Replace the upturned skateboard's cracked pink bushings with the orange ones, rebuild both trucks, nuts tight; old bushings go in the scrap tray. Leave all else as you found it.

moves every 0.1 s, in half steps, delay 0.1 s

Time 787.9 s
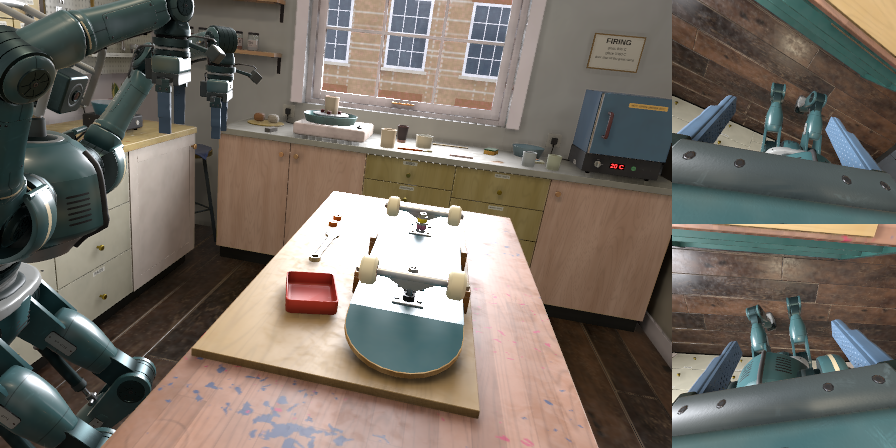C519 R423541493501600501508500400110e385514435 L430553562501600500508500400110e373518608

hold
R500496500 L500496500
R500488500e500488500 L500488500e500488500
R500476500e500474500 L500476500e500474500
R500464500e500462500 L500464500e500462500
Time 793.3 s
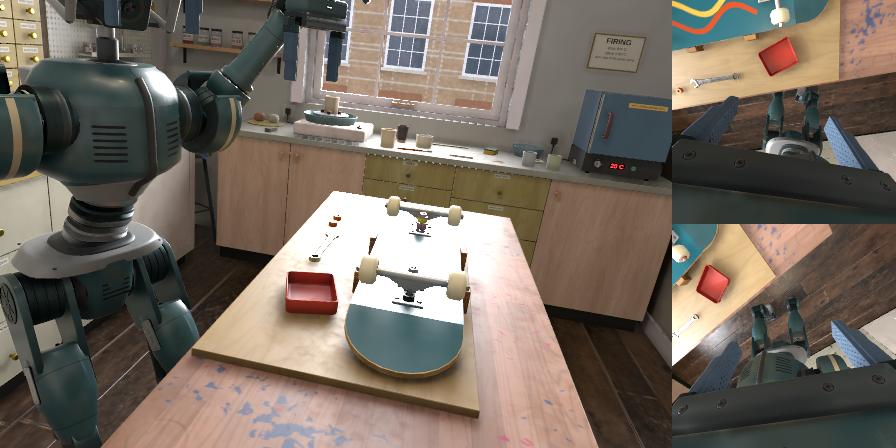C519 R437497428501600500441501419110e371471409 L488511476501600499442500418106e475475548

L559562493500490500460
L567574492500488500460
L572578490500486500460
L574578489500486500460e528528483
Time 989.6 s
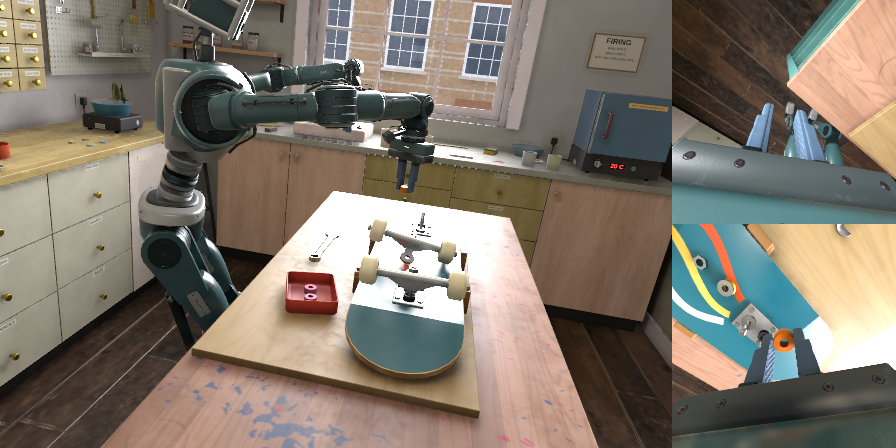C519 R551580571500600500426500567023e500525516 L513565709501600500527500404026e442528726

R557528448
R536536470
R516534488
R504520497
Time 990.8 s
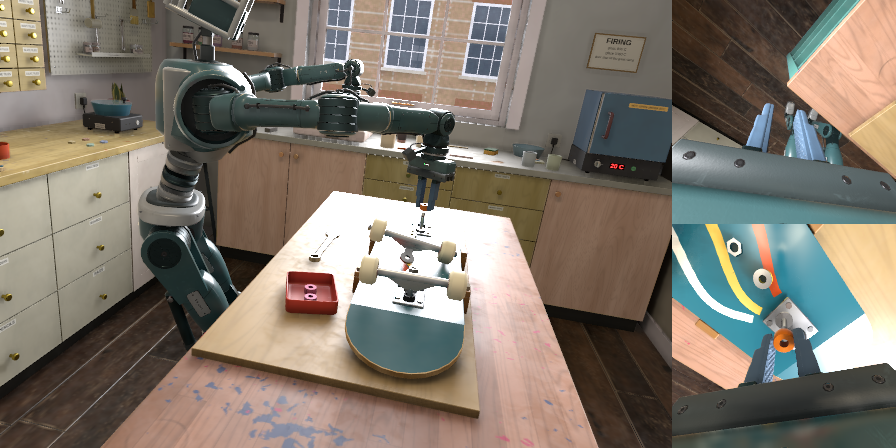C519 R563588559500600500426500567023e501530518 L513565709500600500527500404026e442528726

hold
hold
R500506498
R500510498
R500514498
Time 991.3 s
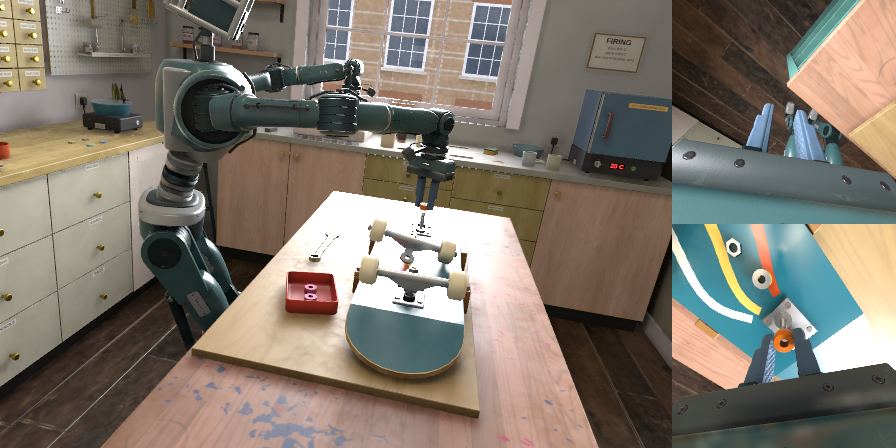C519 R563588560500600500426500567023e501530518 L513565709500600500527500404026e442528726

R500514500
R500518500
R498518500
R500514500
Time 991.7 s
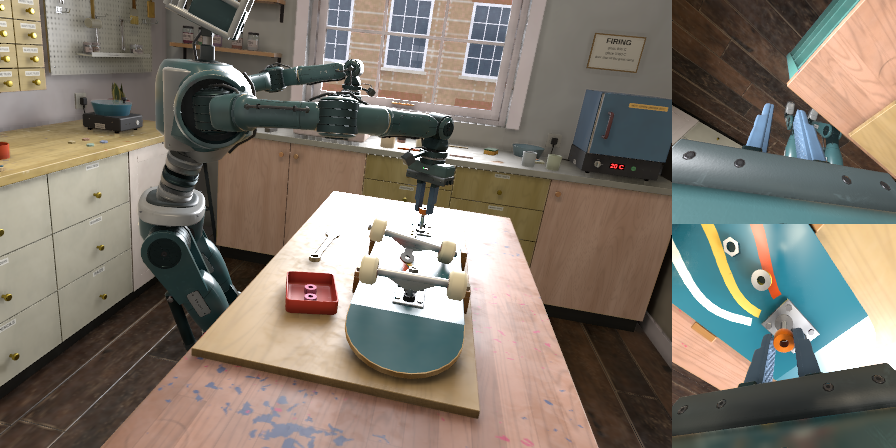C519 R563591559500600500426500567023e501531517 L513565709500600500527500404026e442528726

R500508500
hold
hold
R500514500
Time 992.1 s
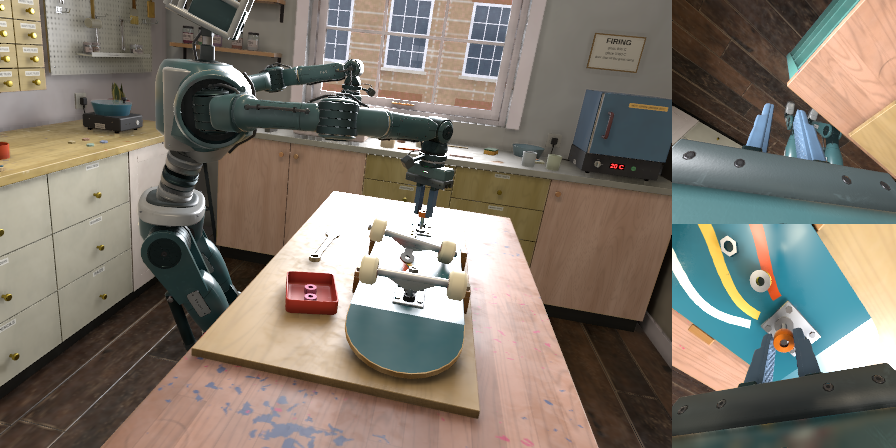C519 R563593559500600500426500567023e501532517 L513565709500600500527500404026e442528726

R500528500
R500540500e503510504
R500542500
R500536500
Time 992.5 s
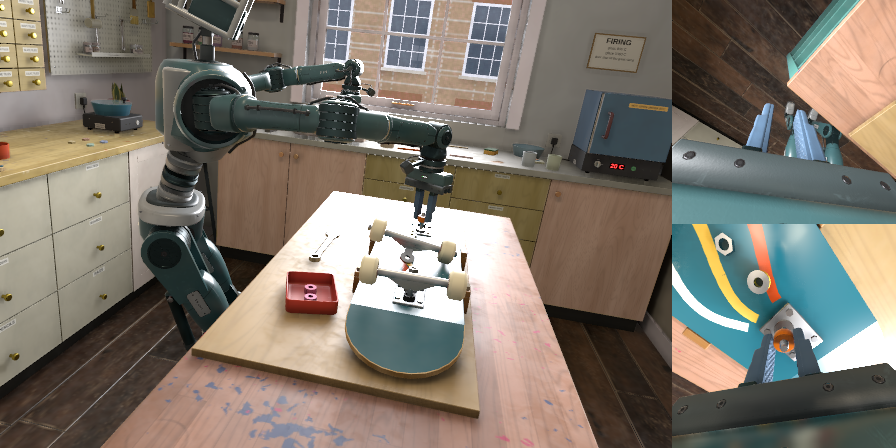C519 R563597559500600500426500567023e502533518 L513565709501600500527500404026e442528726

R500526500
R500514500
hold
hold
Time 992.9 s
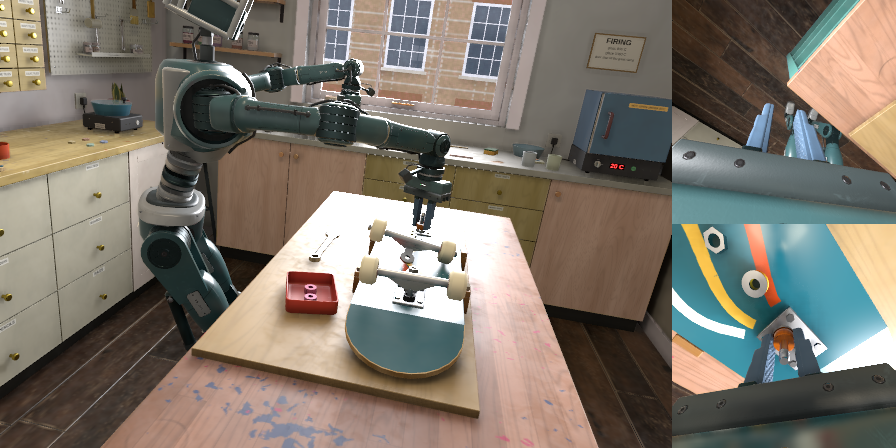C519 R563601559500600500426500567023e502535518 L513565710501600500527500404026e442528726

R500508500
R500504500500500500510
hold
R500502500
hold
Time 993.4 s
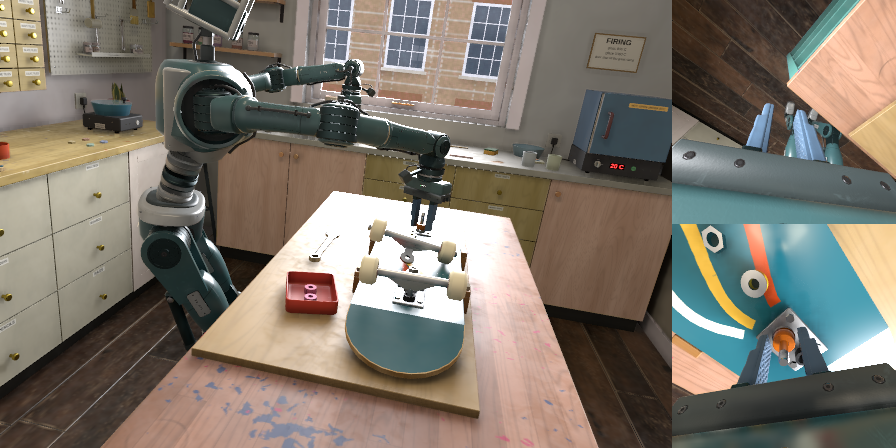C519 R563601559500600500426500567033e502535518 L513565709500600500527500404026e442528726

R500496500
R500482500
R500464500
R500440498502504502500
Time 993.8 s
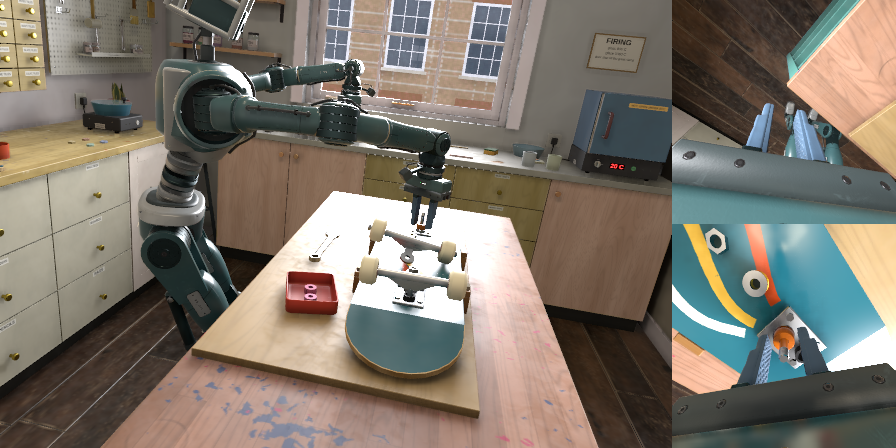C519 R563600559500600500426500567033e502534518 L513565709500600500527500404026e442528726

R497426494503512504500
R491440473505524509500
R484466448507534513500
R477486423508546517500
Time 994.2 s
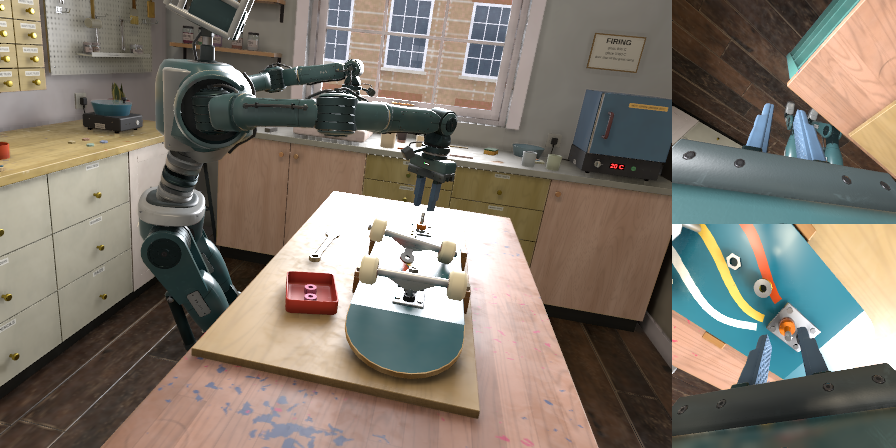C519 R562587557497600502432497573033e500529516 L513565710501600500527500404026e442528726

R473496408512552520500
R473500402514556518500
R473502402516556516500
R475502404518556514500
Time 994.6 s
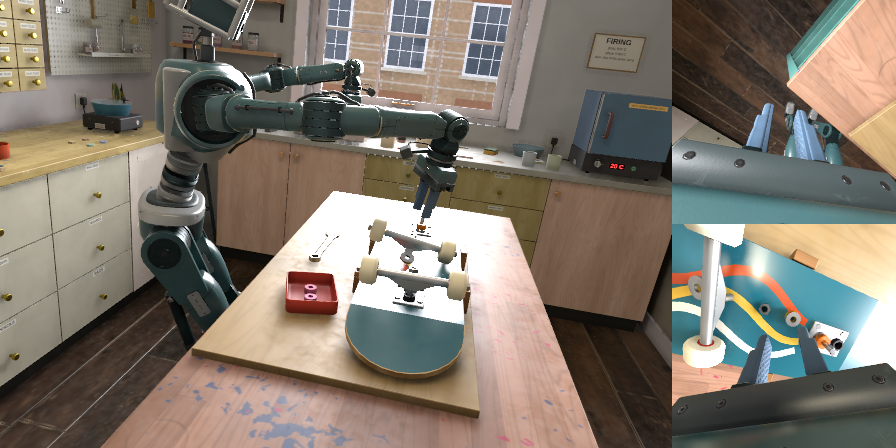C519 R556585536487598515469481593033e494531504 L513565709500600500527500404026e442528726

R475502404519554512500
R478504413517550510500
R480510427515544508500
R487520458513534506500
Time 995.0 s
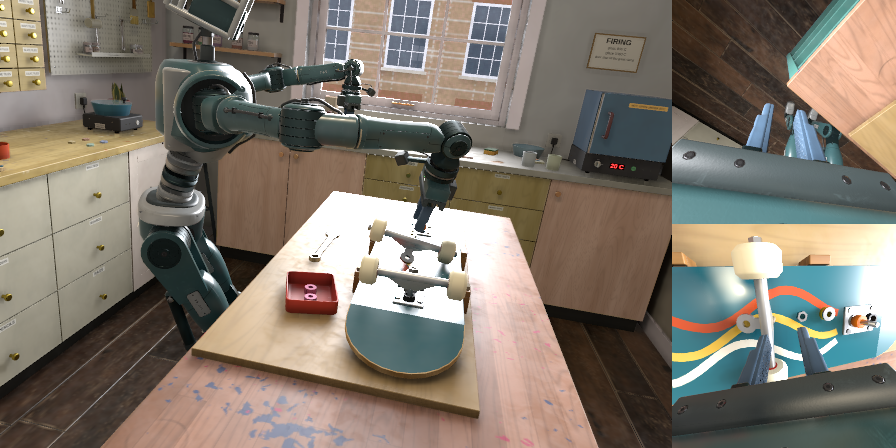C519 R552586517488593534509467594033e485534492 L513565709500600500527500404026e442528726

R494526485510524503500
R498518500
R500506502
hold
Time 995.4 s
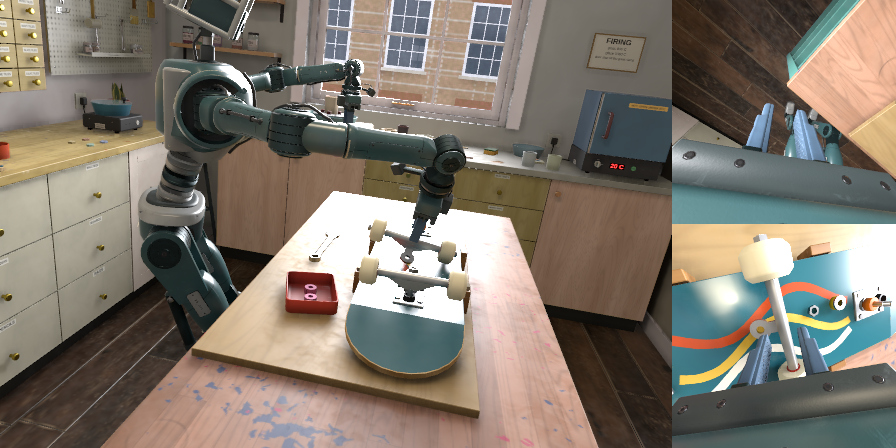C519 R550590513491591541523462590033e480536488 L513565709500600500527500404026e442528726

hold
R500512504500502500500
R497522508e496498498 Le500500500
R497530512
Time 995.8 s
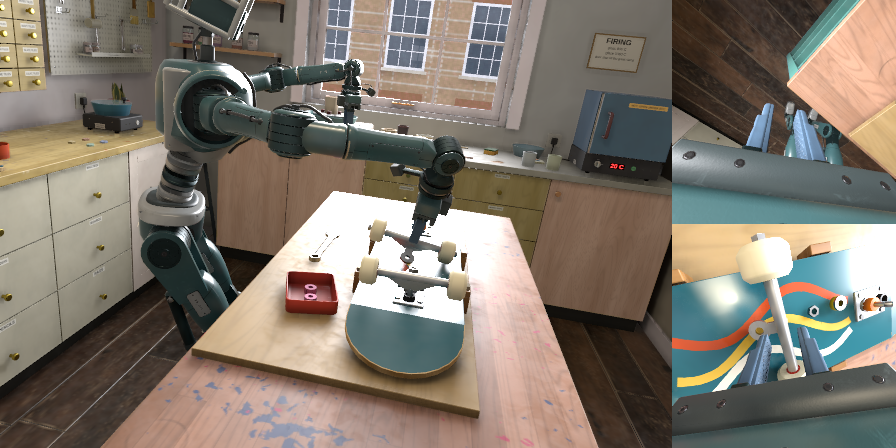C519 R550592514492591540523462590033e480537488 L513565710500600500527500404026e442528726

R498532516498500498500
R498530514
R499520508500500500500
R500508504
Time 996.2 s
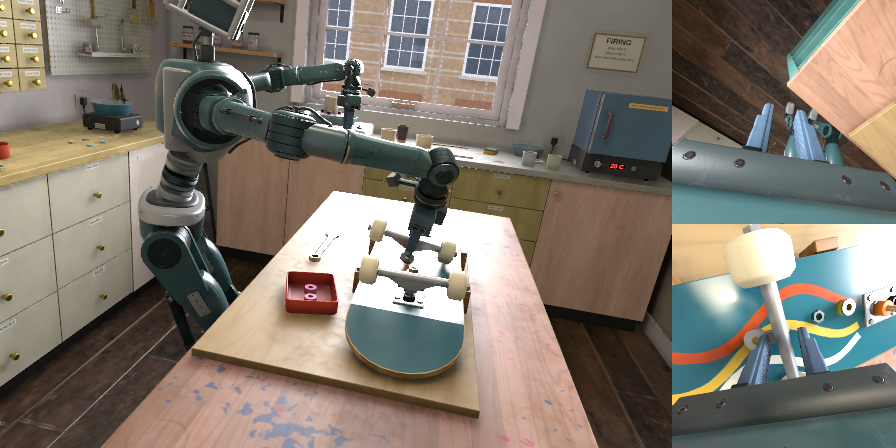C519 R549598517492591540523463590033e480537488 L513565710500600500527500404026e442528726

hold
R500500500
R500500500500500500467
hold
hold
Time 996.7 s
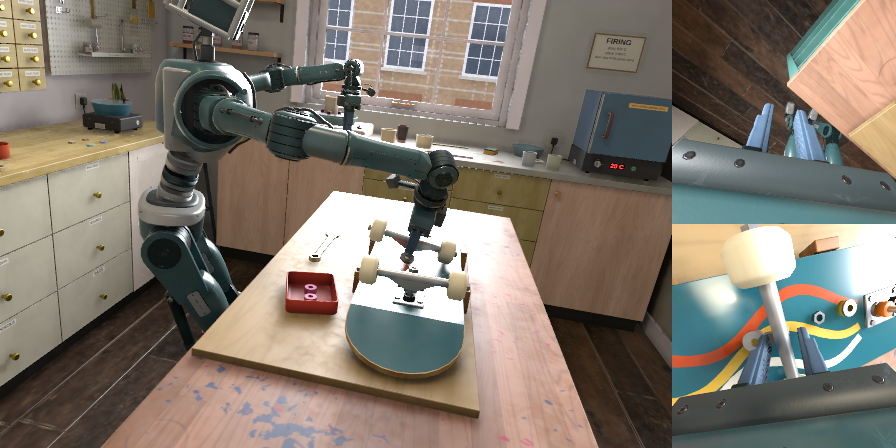C519 R549598517492591540523463590029e480538488 L513565709500600500527500404026e442528726

hold
hold
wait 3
R500486500
R500468500498500500500
